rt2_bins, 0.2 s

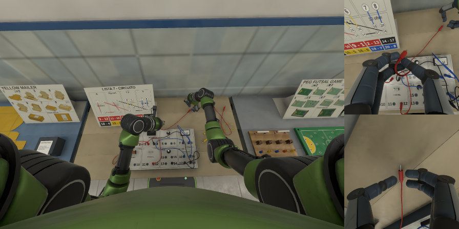R 613 -145 37, 0 0 -100, -63 -77 0, 15, tips 0 -17 129, 12 15 130, -12 15 130. L 417 92 224, 52 3 -85, -13 -99 -11, 0, tips 0 7 143, 12 -12 146, -12 2 142. Base. Head 0 62. Camera 96 0 905, 47 0 -88, 0 -100 0

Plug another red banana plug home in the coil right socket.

0 124 132 114 128 128 125 224 128 128 128 128 128 128 128 128 128 128 128 128 128 128 128 255 128 128 128 128 129 127 128 128 128 128 128 128 128 128
